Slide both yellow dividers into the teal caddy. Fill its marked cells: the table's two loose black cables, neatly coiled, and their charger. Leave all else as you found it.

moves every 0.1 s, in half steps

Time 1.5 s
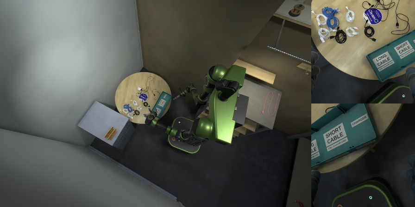C569 R578962452451587502564535569126t500425646i512574647m488574647e622865397 L491917381476585548588498547126t500575645i512426647m488426647e566863308

R502498500 L502498500
hold
hold
hold
R500500498
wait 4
R498492500t500501500i500499500m500499500 L499494496500498502500t500499500i500501500m500501500
R481456507507498504500t500504501i500498501m500498501 L490470482501486504500t500495500i500505500m500505500
R462416511514496507500t500513504i500490503m500490503 L478440468504472507500t500491500i500509500m500509500
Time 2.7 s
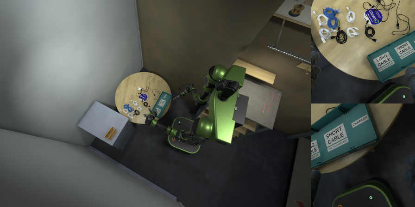C569 R577961452450587502564534569126t500427646i512573647m488573647e622865396 L491916381475584547587499549126t500573646i512428647m488428647e567863307

R444384517519496510500t500504500i500496500m500496500 L471416457505462511500t500495502i500503501m500503501
R438372517519496510500t500505499i500494499m500494499 L468408452505458513500t500486503i500510502m500510502
R437368519519496512500t500505497i500493498m500493498 L466406453505458513500t500495500i500506500m500506500
R437368519519494512500t500503500i500498500m500498500 L466406453505456513500t500493498i500509499m500509499
R437370521519494512500t500518502i500487502m500487502 L467406454505456513500t500495497i500507498m500507498
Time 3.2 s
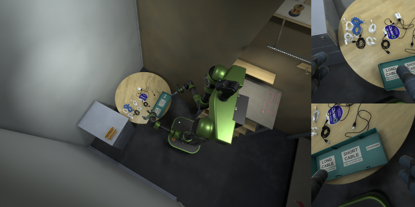C569 R565936456445583512559528575108t500437646i512562647m488562647e626863385 L483897371455580540570503572104t500561647i512440648m488440648e575865303

R437370519519494512500t500505499i500495499m500495499 L467406454505456513500t500492499i500509499m500509499
R437370519521494511500t500507499i500492499m500492499 L467406454505458513500t500489500i500511500m500511500
R437368519521494511500t500506498i500493498m500493498 L467406454505458513500t500495500i500503500m500503500
R437370519519494512500t500508499i500490499m500490499 L467406454505458513500t500483499i500512500m500512500
R437370521519494512500t500508500i500494500m500494500 L465406455507456513500t500495500i500506500m500506500
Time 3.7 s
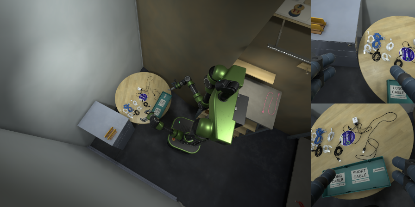C569 R551908461439576522554521581082t500450646i512550646m488550646e629863385 L475878362438574526544505590079t500548646i512451647m488451647e578865301

R437370521519494512500t500502500 L465406455505456513500t500489500i500512500m500512500
R437370521519494512500t500508493i500492493m500492493 L465406455505456513500t500492500i500512500m500512500
R439370519519496512500t500509495i500493497m500493497 L467406454505456513500t500488500i500512500m500512500
R439370519519496512500t500515497i500488500m500488500 L467406454505458513500t500488500i500512500m500512500
R439370519519494512500t500504493i500495493m500495493 L465404455505458513500t500488500i500512500m500512500
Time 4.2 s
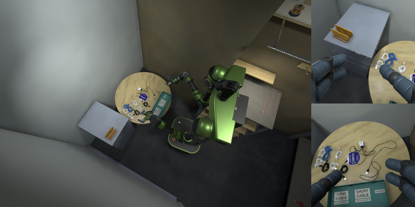C569 R537881466432568529550513586060t500463641i512539643m488539643e628864392 L467858352426567507513504599046t500532646i512469647m488469647e575865303

R437370521521494511500t500505488i500492487m500492487 L465406455505458513500t500493499i500506499m500506499
R439372521521494511500t500505490i500494488m500494488 L463404455505456513500t500497500i500503500m500503500
R439372521519494512500t500508494i500492493m500492493 L468412458505458513500t500495500i500505500m500505500
R439370519519494512500t500509498i500491498m500491498 L479436470502470510500
R441376518519494510500t500506497i500495498m500495498 L490466484t500495500i500505500m500505500
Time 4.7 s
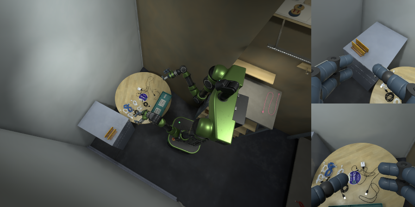C569 R524854470426558535546504589036t500473630i512526631m488526631e619865406 L460839343422561487484500599027t500522645i512478647m488478647e565863307

R460410512514496507500t500503500i500497500m500497500 Lt500496500i500505500m500505500
R479452505507498504500t500505498i500497499m500497499 Lt500490497i500508498m500508498
R496484501t500512495i500491497m500491497 Lt500479491i500517494m500517494
Rt500502500i500498500m500498500 Lt500496499i500504499m500504499
Rt500506498i500494499m500494499 Lt500507503i500496502m500496502
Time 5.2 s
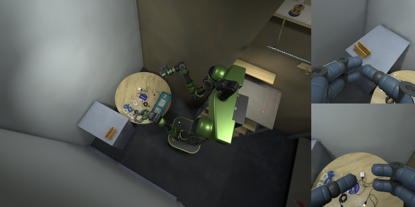C569 R518843472424553537544500590018t500484626i512519629m488519629e613864413 L459838342421560485481500598000t500506640i512491643m488491643e564863307

Rt500494504i500503502m500503502
hold
B501500499
B504502491
Rt500499500 B512506477
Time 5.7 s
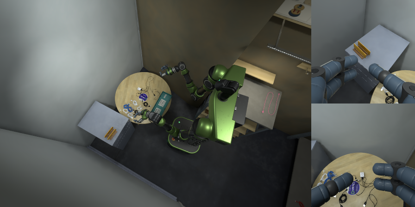C569 R519843473424553538545500589026t500478630i512521630m488521630e613864413 L459838343421560486482500598017t500517645i512484647m488484647e564863308

B521510459
B528513445
B533516435
B537517429
B537517428
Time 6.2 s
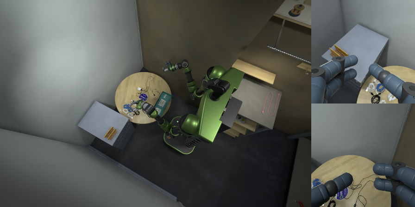C569 R529843490433553552561500579027t500477630i512521630m488521630e611864413 L445838374420560501502500600017t500517645i512484647m488484647e542863319

B534515433
B529513443
B522510456
B514507472
hold
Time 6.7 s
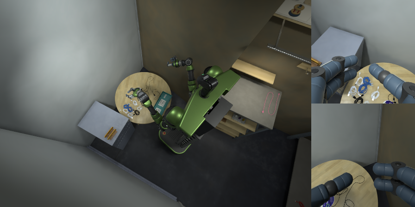C569 R543843504444553563575500566027t500477630i512521630m488521630e609864413 L439838406422560516520500598017t500517645i512484647m488484647e524863333

hold
hold
hold
hold
hold
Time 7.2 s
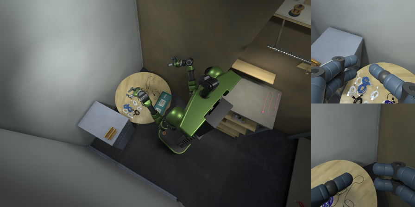C569 R544843504444553564575500566027t500477630i512521630m488521630e609864413 L440838406422560516520500598017t500517645i512484647m488484647e524863334

hold
hold
hold
hold
hold
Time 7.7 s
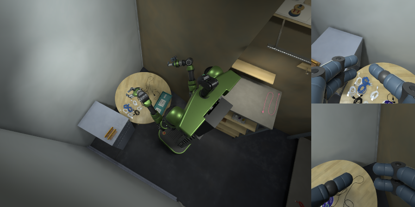C569 R543843504444553564575500566027t500477630i512521630m488521630e608864413 L439838406422560516520500598017t500517645i512484647m488484647e523863334

hold
hold
R501502498 L501502498
R501510498e500512500 L501510498e500512500
R501524498e500526502 L501524498e498526500
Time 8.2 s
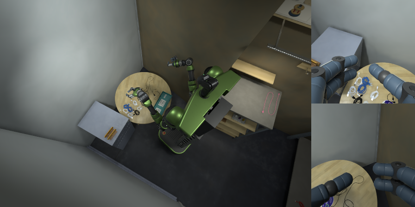C569 R543843504444553564575500566027t500477630i512521630m488521630e609864413 L439838406422560516520500598017t500517645i512484647m488484647e524863333

R501538498e499542502 L501538498e499542502
R501550498e500550500 L501550498e500550500
R501560498e501554496 L501560498e503554495
R501564498e503554493 L501566498e507556494
R501560498e501554496 L501562498e503554497
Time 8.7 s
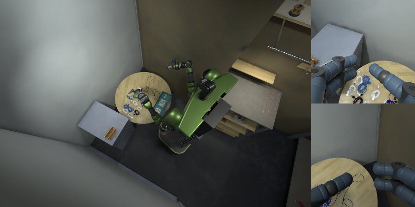C569 R543854504444553564575500566027t500477630i512521630m488521630e609874412 L439849406422560516520500598017t500517645i512484647m488484647e524873333

R501556498e500554498 L501556498e500554500
R501554498e500554500 L500552498e498554500
R500550498e499554502 L500550498e497554503
R500550498e499554502 L500550498e499554502
R500552498e499554502 L501552498e498554500
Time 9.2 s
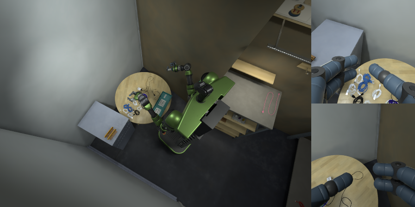C569 R543866504444553564575500566027t500477630i512521630m488521630e609885412 L439861406422560516520500598017t500517645i512484647m488484647e524885333

R501552498e499554502 L501550498e499554502
R501552498e500554502 L501552498e499554502
R501550498e499554502 L502552500e499554502
R501554498e500554500 L502554500e500554500
R501552498e500554502 L501552498e500554500
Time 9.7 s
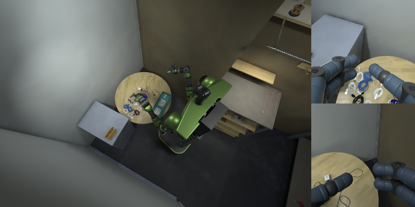C569 R543876504444553564575500566027t500477630i512521630m488521630e609897412 L439871406422560516520500598017t500517645i512484647m488484647e524896333

R501552498e500554502 L501552498e498554500
R502552500e499554502 L501552498e498554500
R502552500e499554502 L501552498e498554500
R502550500e499554502 L500550498e499554502
R500542498e497552507 L500544498e493552506
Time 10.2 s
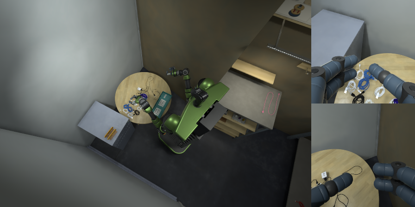C569 R543889504444553564575500566027t500477630i512521630m488521630e609908412 L439884406422560516520500598017t500517645i512484647m488484647e524907333

R500532498e498546509 L500532498e492544508
R500518498e497528507 L501518498e493528506
hold
hold
hold
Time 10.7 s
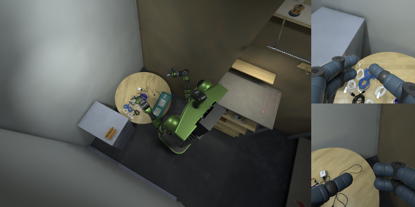C569 R543893504444553564575500566027t500477630i512521630m488521630e608914413 L439888406422560516520500598017t500517645i512484647m488484647e523913334

R501502498 L502504500
R501508498e500508500 L500508500e500508500
R501518498e500520500 L500518500e500518500
R501530498e500534502 L501532498e498534500
R501544498e500546502 L501544498e500546500
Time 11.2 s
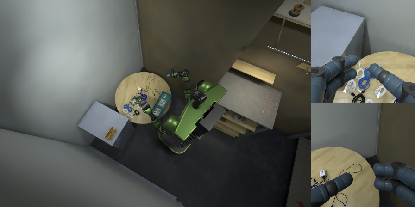C569 R543895504444553564575500566027t500477630i512521630m488521630e609916413 L439890406422560516520500598017t500517645i512484647m488484647e524916334

R500556500e500552498 L501556498e501554498
R500564500e501556496 L500564498e505556495
R500564498e501556494 L500564498e505556495
R501560498e501554496 L501560498e503556497
R501554498e500554498 L501554498e500554500
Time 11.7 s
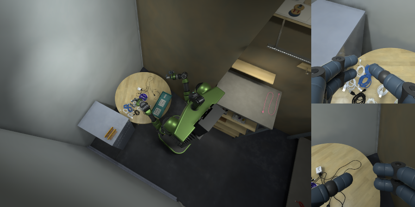C569 R543908504444553564575500566027t500477630i512521630m488521630e609928412 L439903406422560516520500598017t500517645i512484647m488484647e524927333

R501554498e500554500 L502554500e500554500
R501550498e499554502 L502550500e499554502
R501552498e500554502 L502552500e499554502
R501552498e500554502 L500552498e498554500
R500554500e500554500 L500554498e500554500
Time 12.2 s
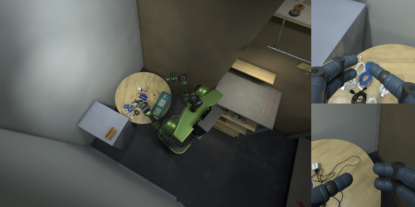C569 R543920504444553564575500566027t500477630i512521630m488521630e609939412 L439915406422560516520500598017t500517645i512484647m488484647e524938333

R500552500e499554502 L500552498e498554500
R500552500e500554502 L501554498e500554500
R501552498e500554502 L501552498e498554500
R501552498e500554500 L501552498e500554500
R501552498e500554500 L501550498e499554502
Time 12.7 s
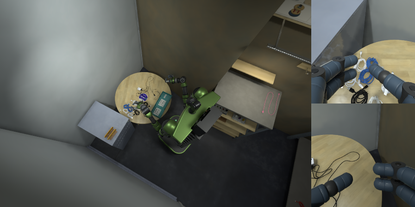C569 R543930504444553564575500566027t500477630i512521630m488521630e609951412 L439925406422560516520500598017t500517645i512484647m488484647e524950333

R501552498e500554500 L500552500e498554500
R500552498e500554500 L500554500e500554500
R500548498e499552504 L500550500e497552503
R500538500e496552509 L501538498e492552508
R502524500e498538509 L501524498e492536508
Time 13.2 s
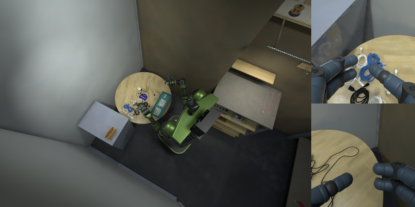C569 R543941504444553564575500566027t500477630i512521630m488521630e609962412 L439936406422560516520500598017t500517645i512484647m488484647e524961333

hold
hold
hold
hold
hold
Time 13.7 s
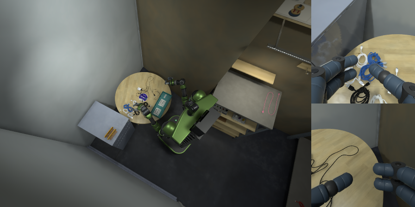C569 R543943504444553564575500566027t500477630i512521630m488521630e608964413 L439938406422560516520500598017t500517645i512484647m488484647e523963334

hold
L478486466500484500500
L454472435500470498500
L433460409498456499500
L428458404498452499500
L427456400498452499500
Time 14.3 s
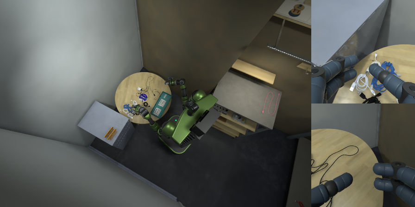C569 R543943504444553564575500566027t500477630i512521630m488521630e608964413 L430933393421561500500501600017t500517645i512484647m488484647e518962336

L424454397498452499500
L423454393498452499500
L421458391498450499500
L421462393498450499500
L422468395498452499500
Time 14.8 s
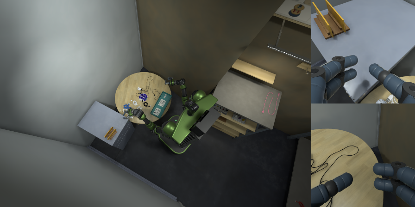C569 R543943504444553564575500566027t500477630i512521630m488521630e608964413 L416925373426562475469502595017t500517645i512484647m488484647e505958341

L425472399498452500500
L429480402498452500500
L433486407496452501500
L434492413496452499500
L434498413498452499500
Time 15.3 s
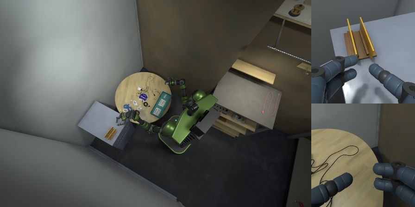C569 R543943504444553564575500566027t500477630i512521630m488521630e608964413 L400921352440562450439504579017t500517645i512484647m488484647e492952342

L431502409498452499500
L428506404498452499500
L431506407498456500500
L451504433498468500500
L475500465
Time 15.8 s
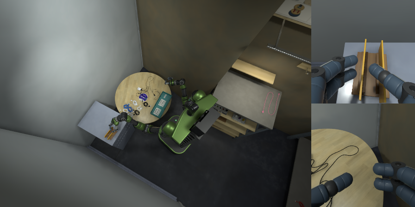C569 R543943504444553564575500566027t500477630i512521630m488521630e608964413 L385922331463562431414506551017t500517645i512484647m488484647e481945340

hold
hold
hold
L502500500
L496510493
